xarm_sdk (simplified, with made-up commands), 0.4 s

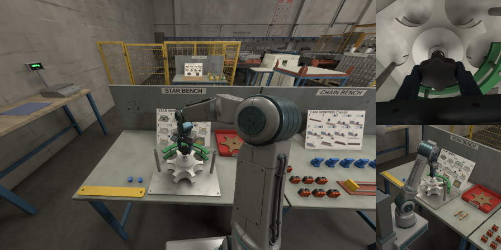R 508 128 190, 0 1 -100, 49 87 1, 49. Base. Camera 12 144 688, 83 -6 -56, -7 -100 0
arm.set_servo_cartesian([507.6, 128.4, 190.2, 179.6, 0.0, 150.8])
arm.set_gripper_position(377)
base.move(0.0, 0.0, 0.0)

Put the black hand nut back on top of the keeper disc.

arm.set_servo_cartesian([507.1, 127.3, 170.5, 179.6, 0.2, 153.9])
arm.set_gripper_position(288)
